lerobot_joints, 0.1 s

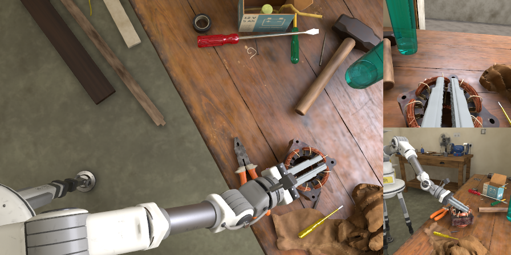R joints 63 68 -3 65 -39 -26 -147, 439 -725 844, 62 -69 -37, -74 -67 0, 10. Torso joints 225. Camera 311 -466 1693, 14 5 -99, 30 -96 0
{"j1.pos": 62.7, "j2.pos": 68.3, "j3.pos": -3.3, "j4.pos": 64.6, "j5.pos": -39.0, "j6.pos": -26.2, "j7.pos": -147.0, "grip.pos": 12, "t1.pos": 224.7}

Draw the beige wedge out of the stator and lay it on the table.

{"j1.pos": 62.6, "j2.pos": 68.5, "j3.pos": -3.5, "j4.pos": 64.6, "j5.pos": -38.7, "j6.pos": -26.4, "j7.pos": -147.2, "grip.pos": 12, "t1.pos": 224.7}
